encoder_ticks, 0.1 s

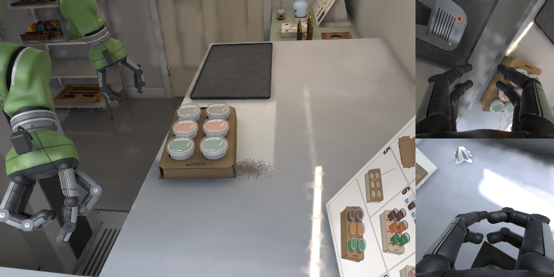R joints 36 -31 50 94 138 85 -92, 410 -529 181, 35 -61 -71, -87 -50 0, 0, tips 0 0 147, 18 11 108, -18 11 108, -18 -11 108. L joints -54 -37 54 100 107 146 19, 298 -4 136, 23 8 -97, 85 47 24, 44, tips 18 29 147, 18 -30 147, -18 -31 147, -18 30 147. Torso joints 825. Base. Camera 702 -804 545, -19 80 -56, 98 17 -9
2462,1700,2617,3119,3618,3020,1001,0,0,0,147,18,11,108,-18,11,108,-18,-11,108,1433,1631,2657,3181,3268,3705,2261,44,18,29,147,18,-30,147,-18,-31,147,-18,30,147,825,0,0,2048

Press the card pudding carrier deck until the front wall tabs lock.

2461,1700,2617,3119,3618,3019,1002,0,0,0,147,18,11,109,-18,11,108,-18,-11,108,1339,1675,2534,3212,3247,3527,2384,24,18,18,147,18,-18,147,-18,-19,147,-18,18,147,826,0,0,2048
